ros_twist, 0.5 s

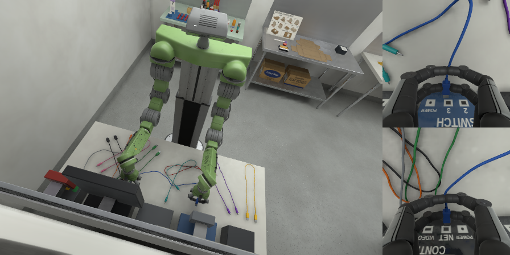R 617 -204 48, 13 0 -99, -1 100 0, 0, tips 18 -6 129, 18 4 129, -18 13 130, -18 -13 130. L 602 199 55, 11 0 -99, 1 100 0, 0, tips 19 5 128, 18 -4 129, -18 -13 130, -18 13 130. Base. Camera 891 78 1124, -59 -3 -81, -23 96 14

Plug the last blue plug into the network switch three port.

right_twist: {linear: {x: 0.052, y: 0.000, z: -0.026}, angular: {x: 0.00, y: 0.09, z: -0.01}}
right_gripper: {position: 0.000}
right_thumb: {thumb_x: 0.000, thumb_y: 0.000, thumb_z: 0.000}
right_index: {index_x: 0.000, index_y: 0.000, index_z: 0.000}
right_middle: {middle_x: 0.000, middle_y: 0.000, middle_z: 0.000}
right_ring: {ring_x: 0.000, ring_y: 0.000, ring_z: 0.000}
left_twist: {linear: {x: 0.075, y: 0.005, z: -0.035}, angular: {x: 0.00, y: 0.09, z: 0.03}}
left_gripper: {position: 0.000}
left_thumb: {thumb_x: 0.000, thumb_y: 0.000, thumb_z: 0.000}
left_index: {index_x: 0.000, index_y: 0.000, index_z: 0.000}
left_middle: {middle_x: 0.000, middle_y: 0.000, middle_z: 0.000}
left_ring: {ring_x: 0.000, ring_y: 0.000, ring_z: 0.000}
cmd_vel: {linear: {x: 0.000, y: 0.000}, angular: {z: 0.000}}
